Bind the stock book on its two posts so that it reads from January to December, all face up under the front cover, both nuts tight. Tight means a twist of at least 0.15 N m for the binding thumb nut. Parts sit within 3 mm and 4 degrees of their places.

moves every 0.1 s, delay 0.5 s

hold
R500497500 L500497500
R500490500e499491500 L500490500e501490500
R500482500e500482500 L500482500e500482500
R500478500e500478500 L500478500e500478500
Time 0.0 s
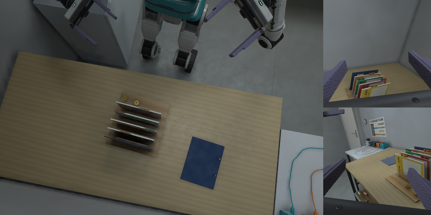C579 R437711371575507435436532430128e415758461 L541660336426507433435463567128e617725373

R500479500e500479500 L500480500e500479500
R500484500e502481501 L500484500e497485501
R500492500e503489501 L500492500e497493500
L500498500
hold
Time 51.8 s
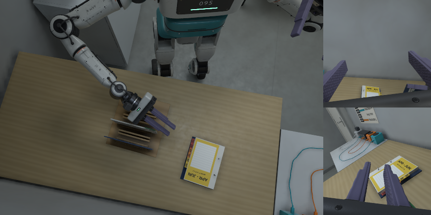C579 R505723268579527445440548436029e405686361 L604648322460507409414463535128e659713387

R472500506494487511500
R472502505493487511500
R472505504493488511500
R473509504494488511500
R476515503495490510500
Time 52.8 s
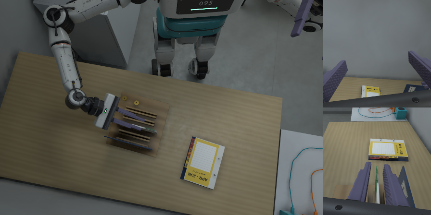C579 R474721274581552474466506406026e402681365 L604648322460507409414463535128e659713387

hold
hold
hold
R500505500
R500511500
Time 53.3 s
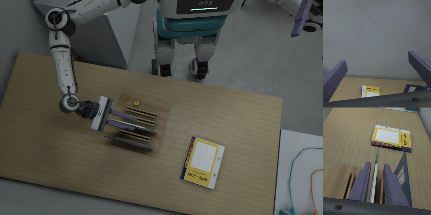C579 R467729275579557479474500403026e403682363 L604648322460507409414463535128e659713387

R500520500
R500527500
R500531500
R500530500
R500522500
R500514500
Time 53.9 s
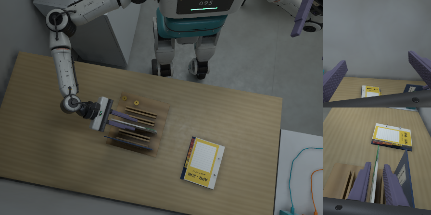C579 R467732275579557479474500403026e404683363 L604648322460507409414463535128e659713387

R499507500
R499502500500501501500
hold
R500500500500500500474
hold
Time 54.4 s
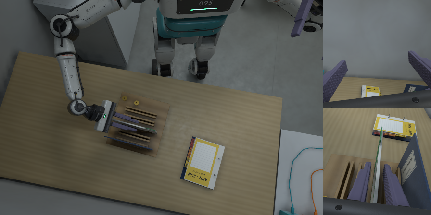C579 R468747275579557479474500403026e405688361 L604648322460507409414463535128e659713387

hold
hold
hold
hold
hold
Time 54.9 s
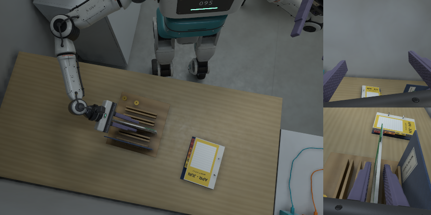C579 R467748275579557479474500403025e405688361 L604648322460507409414463535128e659713387

hold
R500495500
R501489500e499493499
R504480498
R510475497
R519473495
R529473492
R538476490
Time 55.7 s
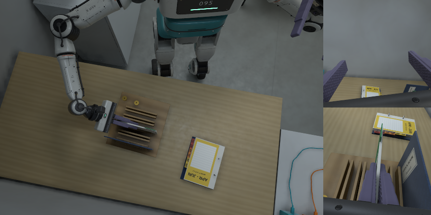C579 R467747275579557479474500403005e405688361 L604648322460507409414463535128e659713387

R543479488
R542482488501502497500
R537485489502505495500
R530489490503508493500
R525491490504509491500e504498494
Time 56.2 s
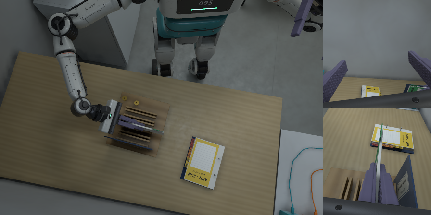C579 R477733272579558479474500403005e405684359 L604648322460507409414463535128e659713387

R522495490505511490500e503501496
R520497489506512490500
R519499490506512489500
R518499489506512489500
R518501488506512489500
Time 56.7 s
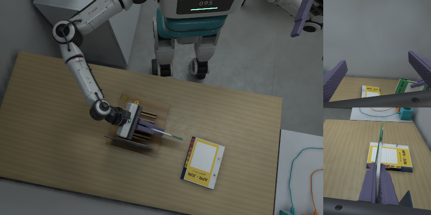C579 R498725266581552474466506406005e411683351 L604648322460507409414463535128e659713387

R518501488505512489500
R518502488505512489500
R517503487506512489500
R517505487506512489500
R516505487506512489500
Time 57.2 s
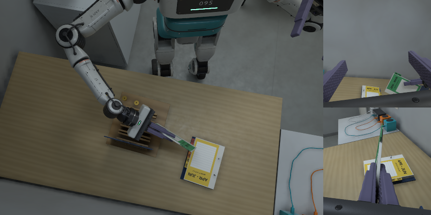C579 R508724260583540461449525417005e412685349 L604648322460507409414463535128e659713387

R516505488506512489500
R516506488506512489500
R515508488506512489500
R514509487506512489500
R514509487506512489500
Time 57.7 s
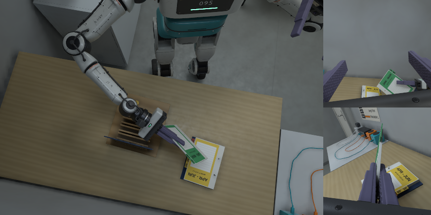C579 R518727253579528446439545434005e416691345 L604648322460507409414463535128e659713387

R513510488506513489500
R513510489505513489500
R512511489505512489500
R511513489506512489500
R511514490506512489500
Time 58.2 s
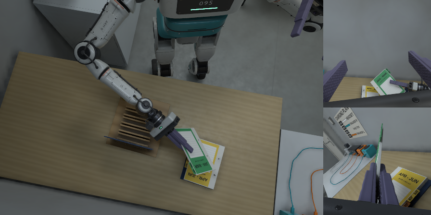C579 R527731246570519431438564455005e424699341 L604648322460507409414463535128e659713387

R510514491506512489500
R509515491506512489500
R508516491505512489500
R507518492505512489500
R506519493506511489500
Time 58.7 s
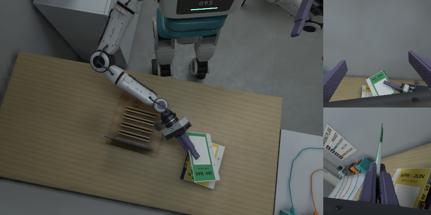C579 R533737239555515418445580477005e435712339 L604648322460507409414463535128e659713387

R505520494506511490500
R503521496504509492500
R503521498503507494500
R502517499502504496500
R501510499501502498500
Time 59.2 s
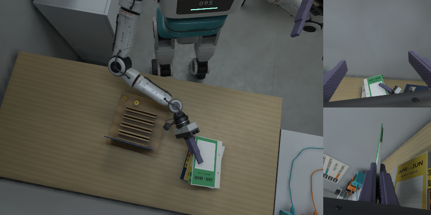C579 R538747234538514409460592497005e451725340 L604648322460507409414463535128e659713387

R500505499501501499500
R500501500
hold
hold
R500501500
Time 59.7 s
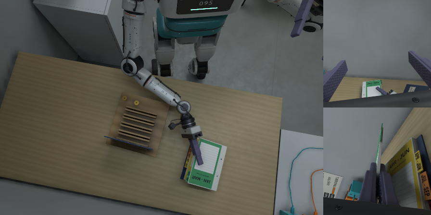C579 R539757233528517405471595508005e463732343 L604648322460507409414463535128e659713387

R499503501499500500500
R499505502
R499507502
R500507501
R500507500
R500506500
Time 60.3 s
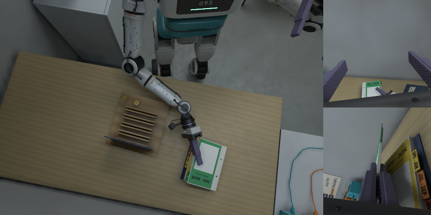C579 R539758233527517405472596509005e464732343 L604648322460507409414463535128e659713387

hold
R501502501
hold
hold
hold
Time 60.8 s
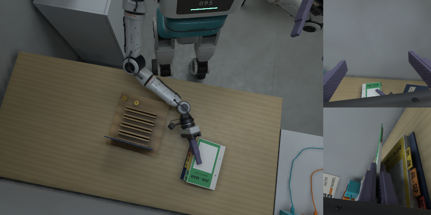C579 R539762233527516405472596508005e465734344 L604648322460507409414463535128e659713387

R501501500500500501540
R501501500500500501540
R501501500501500501540
R501501500501500501540
R501501500500500500540
R500500500500501500527
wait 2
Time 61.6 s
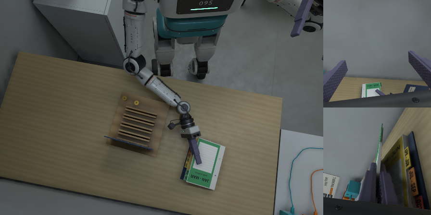C579 R539762233527516405472596508005e465734345 L604648322460507409414463535128e659713387

R499499499
hold
hold
R500500500
hold
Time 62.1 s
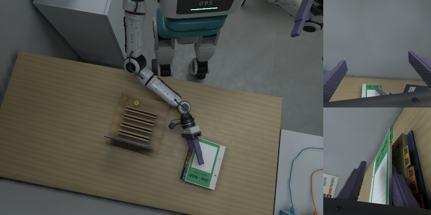C579 R539763233527516405472596509046e466734345 L604648322460507409414463535128e659713387

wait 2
R496500501
R491500503
R484500505
R479499507
R476497509499499501500
R477492511499497502496
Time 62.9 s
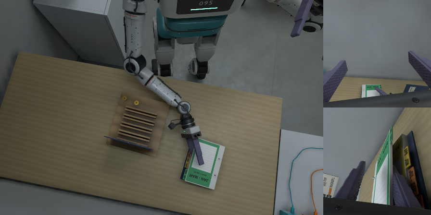C579 R539763233527516405472596509049e465734345 L604648322460507409414463535128e659713387

R484484511497495504500e468490502
R492478512496492507492
R497474511495490509500
R498473510494489510497
R497473509493488511500
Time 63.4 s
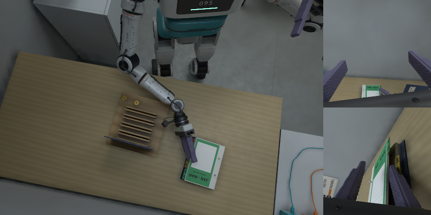C579 R530762236527516405471595508049e456735348 L604648322460507409414463535128e659713387

R494475509493488511496
R491475509494488511500
R489476509494487511496
R487477508494487511500
R485478508494487510497
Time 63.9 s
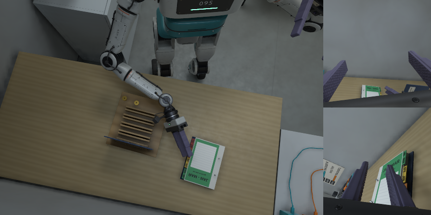C579 R525750242539514409458591496038e439727347 L604648322460507409414463535128e659713387

R483479508493487510500
R481481507493488511500
R480482506493488511500
R479483505494487511500
R477486505494487511500
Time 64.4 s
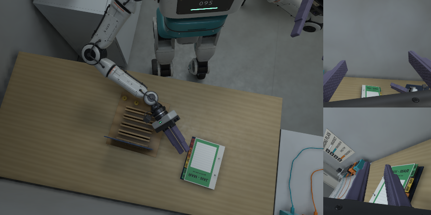C579 R520737247556514419444578474030e424712348 L604648322460507409414463535128e659713387

R476486504493488511500
R476489505494488511500
R476490504494488511500
R475491503494488511500
R474492503494487511500
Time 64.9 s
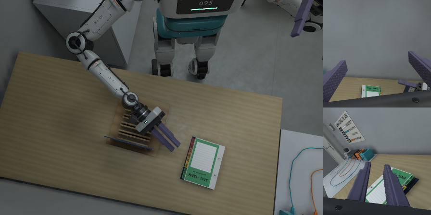C579 R509727251571517432438561451027e413701353 L604648322460507409414463535128e659713387

R473493503494487511500
R474496503494488511500
R474497502494488511500
R473499502494488511500
R473501502494489510500
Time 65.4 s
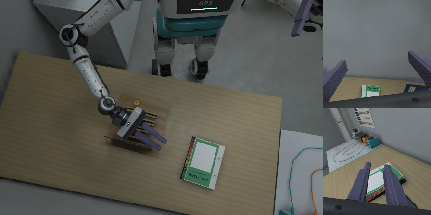C579 R496721253581526447441541431027e409697357 L604648322460507409414463535128e659713387

R473503501494489510500
R473506501494488511500
R474509501494489511500
R477514501495490509500
R480518500496492507500
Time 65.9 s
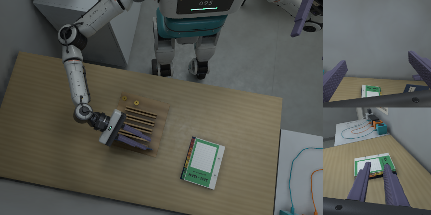C579 R481718255585538462453521414027e411694354 L604648322460507409414463535128e659713387

R486517499498495505500
R493513500
R497507500
R499503500
R500501500
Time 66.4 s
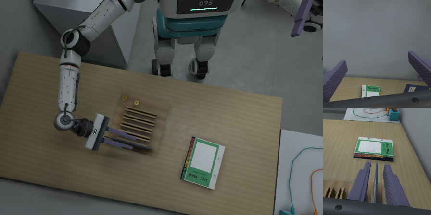C579 R467722255583550475470503405027e415692347 L604648322460507409414463535128e659713387

hold
hold
R500505500
R500511500
R500520500499500500500
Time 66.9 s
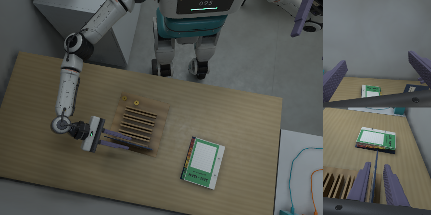C579 R462728255582553478474500403027e418692344 L604648322460507409414463535128e659713387

R500526500
R500530500
R500529500500501500500
R500523500
R500515500
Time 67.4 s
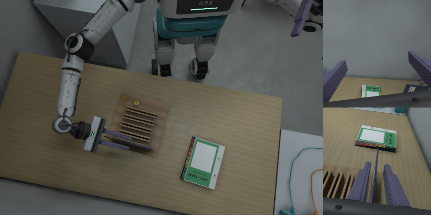C579 R462731255582553478474500404027e418693345 L604648322460507409414463535128e659713387

R501507500
hold
hold
R499500500500500501473
hold
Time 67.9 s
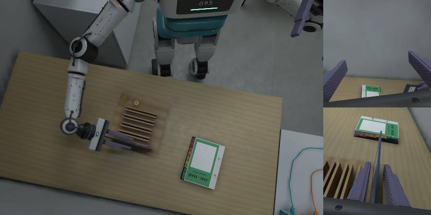C579 R462745255582553477473499404027e420699344 L604648322460507409414463535128e659713387

R500500500500500500500
hold
hold
hold
R500495500
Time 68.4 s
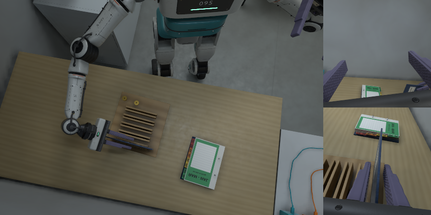C579 R462746255581553477473499404025e420700344 L604648322460507409414463535128e659713387

R501488500
R503477499
R506468498
R512462496500501499500
R518461495501502497500
R523464494502505495500e495490501
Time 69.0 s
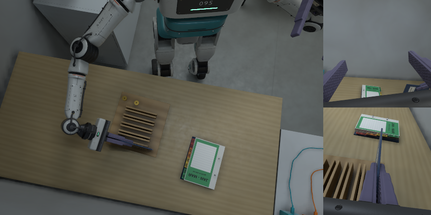C579 R462746256581554477473499404004e420699344 L604648322460507409414463535128e659713387

R525470493503508493500e494494504
R526478492505510490500e495499505
R526483492506511489500
R526488492506512489500
R528490492505512488500
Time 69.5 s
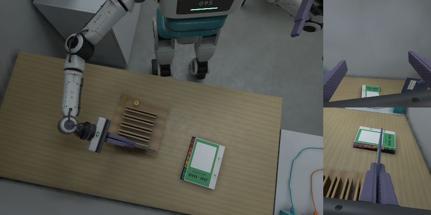C579 R468729254582552476472501404004e418694345 L604648322460507409414463535128e659713387

R528493492506512488500
R528496492506512488500
R528498492506512489500
R528500492506512489500
R528501492506513488500
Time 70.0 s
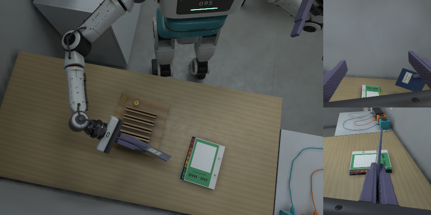C579 R482718250584541465455515412004e415693348 L604648322460507409414463535128e659713387

R528503493506513488500
R528504493506512489500
R527505492506512489500
R526507492506512489500
R525509492506512489500
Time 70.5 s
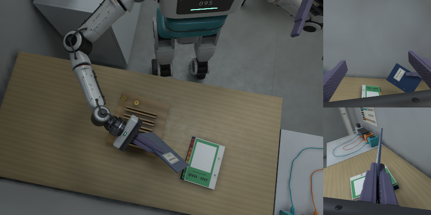C579 R497716245581528449442536427004e415697349 L604648322460507409414463535128e659713387

R524510492506512489500
R523511493506512488500
R522514493506512489500
R521516493506512489500
R519518494506513489500
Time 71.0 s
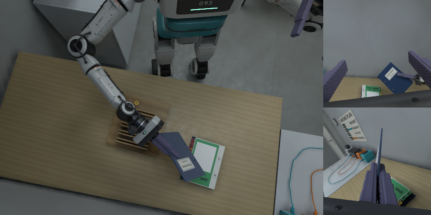C579 R513719241572518433437557447004e419697345 L604648322460507409414463535128e659713387

R518519495506513489500
R518520495506512489500
R516522495506512489500
R514524496506512489500
R512525496506512489500
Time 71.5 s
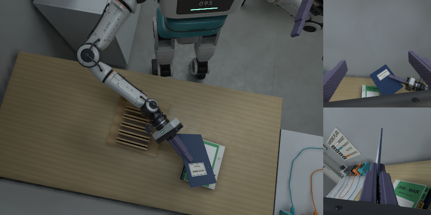C579 R525725237559512420442575468004e429695335 L604648322460507409414463535128e659713387

R510527497506512489500
R508530497506511489500
R506531498505509491500
R503529499504507493500
R502522500502505495500
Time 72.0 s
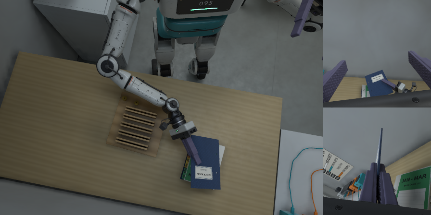C579 R535737234541511409454588490004e445707331 L604648322460507409414463535128e659713387

R501515500
R501507500
R500502500501500500500
hold
hold
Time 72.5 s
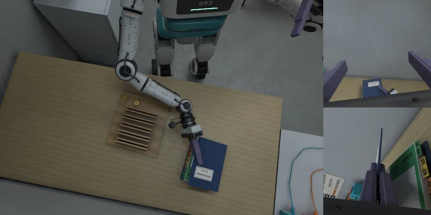C579 R539753233525515404470595507004e460719333 L604648322460507409414463535128e659713387

R500500500
R499502500
R499505501
R499507501499501500500e503501500
R500507501
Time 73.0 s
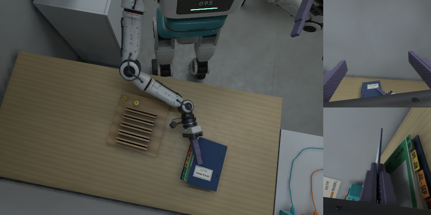C579 R539758233524516404472596509004e463721334 L604648322460507409414463535128e659713387

R500506500
R500505501
R500504501
hold
hold
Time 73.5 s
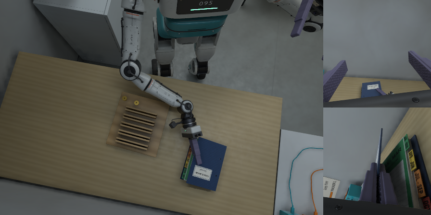C579 R538760233523515404472596508004e463722334 L604648322460507409414463535128e659713387

hold
R501500500500500500537
hold
hold
hold
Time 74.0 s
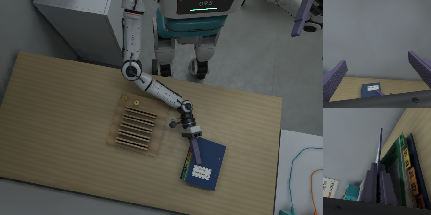C579 R538762233523515404472596508004e464723334 L604648322460507409414463535128e659713387

hold
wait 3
R499500500
hold
hold
hold
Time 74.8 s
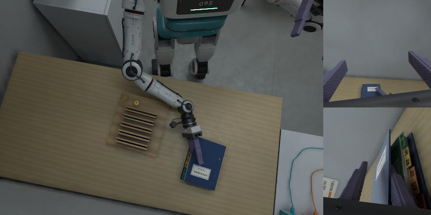C579 R539762233523515404472596508041e464723334 L604648322460507409414463535128e659713387

R496500501
R491500503
R483500505
R476499507
R474496509500499501500
R476493509499497503500
R483488508498494505500
R490484508498491508500
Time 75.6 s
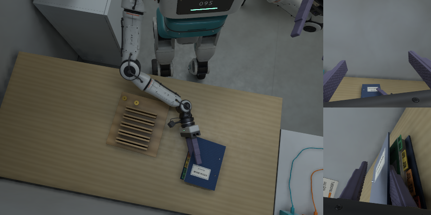C579 R536762234523515404472596508041e462723335 L604648322460507409414463535128e659713387

R496483508497488510500
R500484509496487511500e478478498
R503485509496487512500
R505485510497487512500
R507486511497487512500
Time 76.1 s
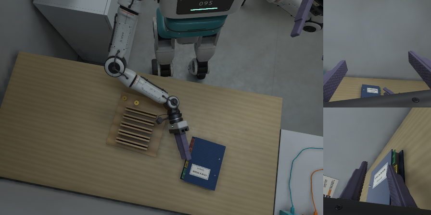C579 R524758238528515405466594505041e447720337 L604648322459507409414463535128e659713387

R509486511496487512500
R510487512496487512500
R511488512497487511500
R512489512497487511500
R512489511497486512500
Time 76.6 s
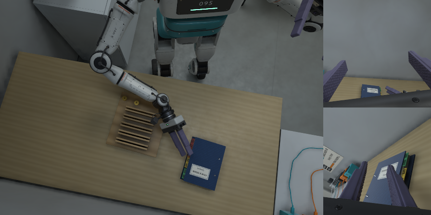C579 R525749244546518413447584489041e435708337 L604648322460507409414463535128e659713387

R512489511497486512500
R512489511497487512500 L500500500500500500460
R513490511497487512500 L500500500500500500460
R514490511497487512500 L500500500500500500460
R514491510497487512500
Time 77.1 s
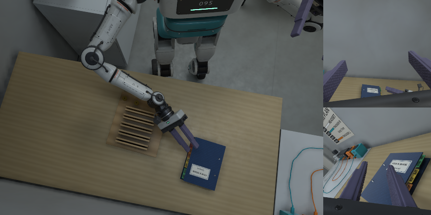C579 R531743250562524425435569469041e430697335 L604648322460507409414463535128e659713387

R513490510497487512500
R512489509496487512500 L500500500500500500460
R512489509496486512500 L500500500500500500460
R512489508497486512500 L500500500500500500460
R512489506497487512500 L500500500500500500471
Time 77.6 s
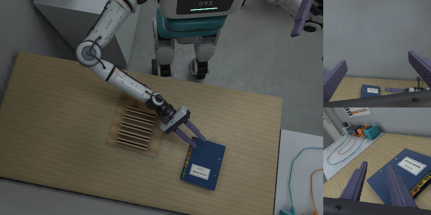C579 R538737256572535440432552448041e431682332 L604648322460507409414463535118e659713387

R511488506497487512500
R510487505497487512500
R508487504497488512500
R507488503497489511500
R505491501498491508500
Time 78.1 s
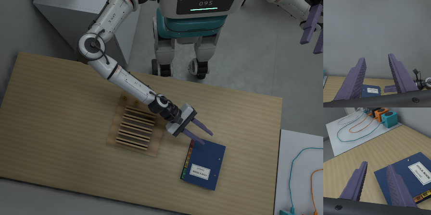C579 R544731261576548456438532428041e438666329 L604648322460507409414463535048e659713387

R504494500498494505500
R502497500
hold
hold
hold
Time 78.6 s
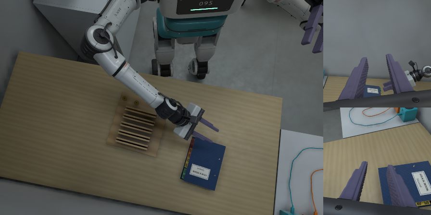C579 R549724263573562470451516414041e447653328 L604648322460507409414463535038e659713387

B500500498
B500500492
B500500483
B500500473
R498500500 B500500465
B500500457
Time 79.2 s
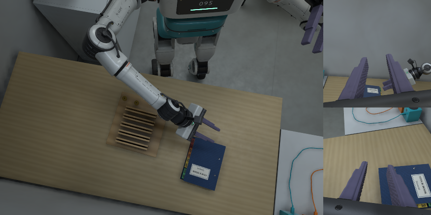C579 R550723263572564472454513412041e449652328 L604648322460507409414463535038e659713387

L499500500 B500500449
B500500442
R499500500 B500500436
B500500431
L499500500 B500500427
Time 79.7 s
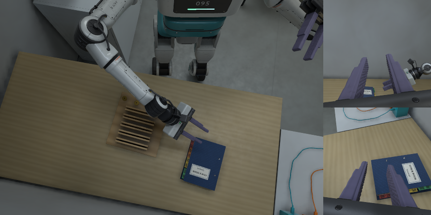C579 R535723262569564465446513417041e442652335 L595648316451507413418463543038e657713377

B500500423
B500500421
L500500500 B500500419
B500500419
B500500420
